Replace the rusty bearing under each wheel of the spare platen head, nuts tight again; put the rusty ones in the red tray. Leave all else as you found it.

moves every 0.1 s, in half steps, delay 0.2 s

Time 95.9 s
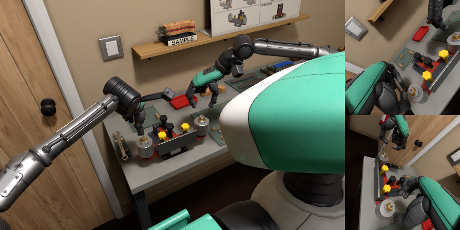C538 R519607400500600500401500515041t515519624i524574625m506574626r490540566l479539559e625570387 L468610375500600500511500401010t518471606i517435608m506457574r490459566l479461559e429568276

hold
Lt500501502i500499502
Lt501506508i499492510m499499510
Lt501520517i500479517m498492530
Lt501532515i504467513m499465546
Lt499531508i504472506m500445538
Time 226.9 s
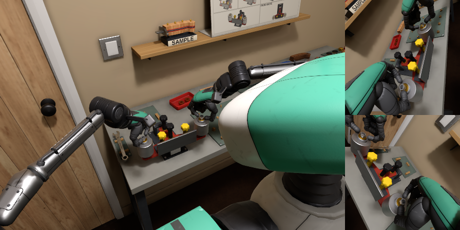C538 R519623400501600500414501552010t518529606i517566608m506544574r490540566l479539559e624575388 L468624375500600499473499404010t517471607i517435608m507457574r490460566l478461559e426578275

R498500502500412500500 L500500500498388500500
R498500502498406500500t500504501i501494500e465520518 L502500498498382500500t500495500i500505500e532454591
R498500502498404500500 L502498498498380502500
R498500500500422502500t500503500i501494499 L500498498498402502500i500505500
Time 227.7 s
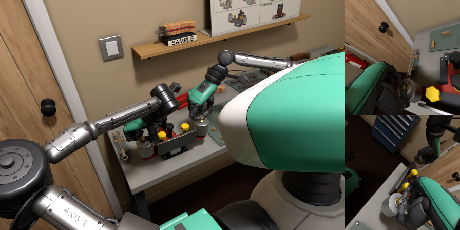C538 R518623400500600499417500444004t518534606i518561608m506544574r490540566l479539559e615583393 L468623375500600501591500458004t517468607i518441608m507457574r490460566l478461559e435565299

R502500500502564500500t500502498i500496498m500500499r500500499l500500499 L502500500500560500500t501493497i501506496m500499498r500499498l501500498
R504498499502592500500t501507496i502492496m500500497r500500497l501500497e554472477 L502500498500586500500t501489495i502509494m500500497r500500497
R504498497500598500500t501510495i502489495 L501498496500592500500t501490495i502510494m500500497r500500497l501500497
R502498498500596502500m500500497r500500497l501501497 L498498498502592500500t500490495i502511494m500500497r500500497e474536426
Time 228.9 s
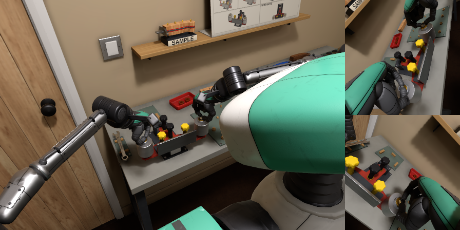C538 R520624400500600499461501592000t518536606i518558607m506544566r490540558l479540552e611567390 L469624375499600499452498412000t519464606i519445608m507456565r490460558l478460553e426579278

R498500500500604500500e398470492 L497498506502600498500
R498500498500600500500t501508496i501492496m500501499r500501499l500501499e404452475 L497498506502596498500t499492496i501509495
R498498500500568500500t501503499i501497499m500501500l500500499e435452471 L499498508500564498500t500497498i500504498m500500501
R500498502500528500500t501500500i500501500m500500501r500500501l500499500e472470480 L499498508500528498500t500501500i499500500m500501501r500501500l500501501
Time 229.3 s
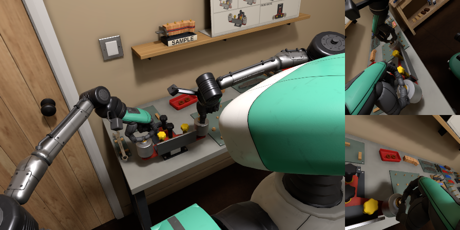C538 R519623399500600500536500593001t517535606i519558607m506544563r490541557l478541552e590559388 L468624375499600500406499466000t519464606i520446608m507456563r490459557l478459552e428582291

R500500502498506500500t500499500r500499501l500499501 Lt499501500i500499500
Rt500498499i500502499 Lt499501500i500499500
Rt500498500i500502499 Lt499502499i500498499
Rt500496500i499504500 Lt498505500i499494499m500500501r500500501
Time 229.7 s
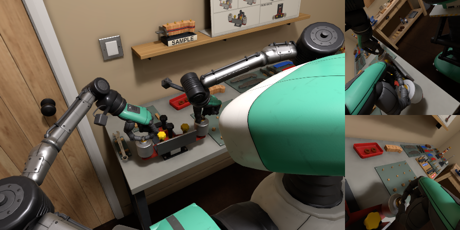C538 R519623399500600500556500583003t517534606i518560608m506544564r490541557l478540552e587555386 L468624375500600500401500486001t521466606i519444609m507456564r490459557l478460552e429582295

Rt500496500 Lt497508501i498491499m500500505r500501503l501500502
Lt497507500i498492499m500500506r500499505l501502503
R500498500500494500500t501500500i500501500m500499505r500500503l501500502 L500498500500496500500t499501500i500497500m500500506r500500504l501501505
R500498500500458500500t500501500i500501500m500500506r500499504l501499505 L498498500500466500500t500497500m499500505r500501503
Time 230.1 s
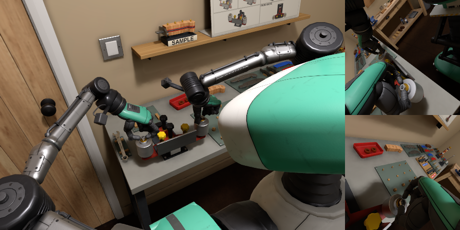C538 R519623399500600500556500583009t517530606i518563607m506544564r490541557l478540552e587555386 L468624376500600500401500486009t519472606i518437608m507457566r490460558l478460553e429582295

R502500500500416500500m500500506r500498504e572498504 L496498499500430500500i500502500m499500504r500501503l500500503e484490439
R504500499500392500500m500500505r500500505 L498498498500412500500
R502498498500386500500m500500504l500500502 L501498496500408500500r500500502l500500502
R500498500502386500500r500501503l500500502e609536501 L500500498500408500500
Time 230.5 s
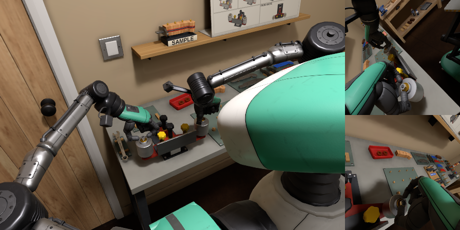C538 R519623400501600499528500596010t517530606i518564607m506544570r490540561l479539556e594555386 L467624376500600499408500461011t518472607i518434608m506457573r490461563l479461558e427582289

R500500502502388500500t500499500 L498500500500410500500r500499501
R500498502500392500500m500500501l500500502 L498498498500414498500e504476472
R500498502500398500500 L500498498500416498500
R497498504500404500500 L500498498500420500500
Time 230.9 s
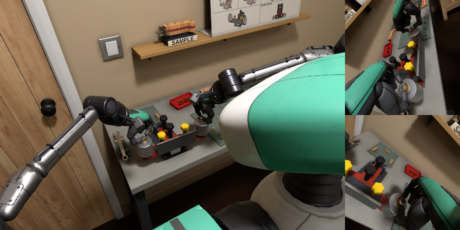C538 R519623399501600500447501585010t517529606i518565607m506543573r491540565l479539558e616562387 L467624376499600499452499412010t518471607i517435608m506457574r490460565l479461560e426579277

R497500504498408502500e520534503 L500500498500424500500
R496500501498408502500e502544512 L500500500500424500500
R496498501500404502500 L500500500498422500500
R498500500498398500500e464558527 L500500500498418500500
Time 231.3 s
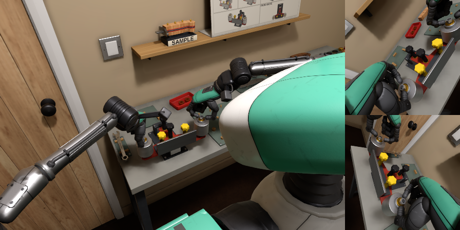C538 R519623400502600500404502529011t517529606i518565607m506543574r491540566l478539560e625571386 L467623375500600500509500400010t518471607i517435608m506457574r490460566l479461560e427574276

R498500500498392500500 L502498500498412500500e527460570
R496502499498388500500t500502500i500498500 L502500498498408500500t500498500i500502500
R496498497500388500500t500505500i500495500 L502498498498408500500t500495500i501505500
R497500496500392500500e401508517 L502500498498412500500e540476576
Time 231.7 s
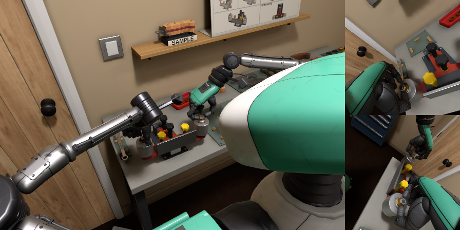C538 R518623400501600500415501447011t517529606i518565607m506543574r491540566l478539560e613582393 L467623375500600500570500429010t518471607i518435608m506457574r490460566l479461560e432566292

R498500498500428498500i500495500 L502500498498442500500i501505500
Rt500502500i500495500 Lt500498500i500505500
R500498498502498498500i500499500 L500500498498498500500t500503500i500505500
R502498500502510500500t500502500i500501499 L500500498500508500500t500500499i500502499
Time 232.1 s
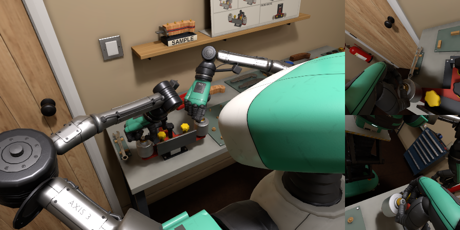C538 R518623399500600499462499407003t517534606i518560608m506543574r491540566l478539560e600584396 L468623375500600500596500472003t518467607i519440608m506457574r490460566l479461560e438562302

R502500502500544500500t501503498i501495497m500500499l501500499 L500500500500540500500t500494496i501507496m500500498r500500498l500500498
R502500502500580500500t501508495i502488494m500500497r500500497l501500497e574494490 L500500500500576500500t501487493i502511492m501500497r500500497l501500497
R504498501502600500500t502513493i503484492 L500498498500594500500t502486493i503513492m501500497
R504498501502606502500m500500497r500500497l501500497 L500498500502598500500t502486493i503515492m500500497r500500497l501499497e463532414
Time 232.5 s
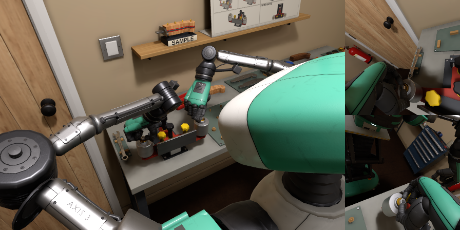C538 R518623400501600500443500418001t517535606i518559607m506543573r491540566l479539559e608583395 L467623375500600499588499453002t518467606i518442607m506457572r491460564l478461559e434565295

R504498501499604504500t502513493i503485492m500500497r500500497l500500498e576480474 L500498500502598500500t501485492m500500497r499500497
R504498501499602504500m500500497l500500498 L500500500502596500500m500500497l500500498
R504500501500600502500m500500497r499500497l500500498 L498500500502592500500m500500497r500500497l500500498
R504500499500598502500m500500497r499500497l500501498e521466483 L498500502502590500500
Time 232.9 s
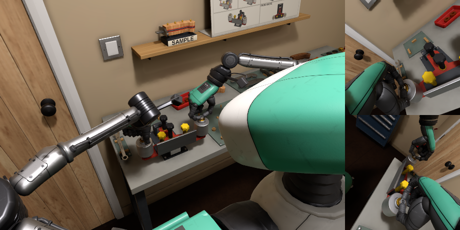C538 R518623400501600500405501470000t517536605i519558608m506543570r491540562l479539556e620580391 L467623375500600499544499410002t518466606i519443608m506457569r490460561l479460556e429570283

R504500499500598502500 L498500502502592500500m500500497r500499497l500499498
R502500498502598502500i503485491m500500497r500501498l500501498 L498500502500592500500
R502500498502602500500 L498500502500594498500e497518522
R502500498500604500500e434456509 L498500502500596498500m500499498r500499499l500499498
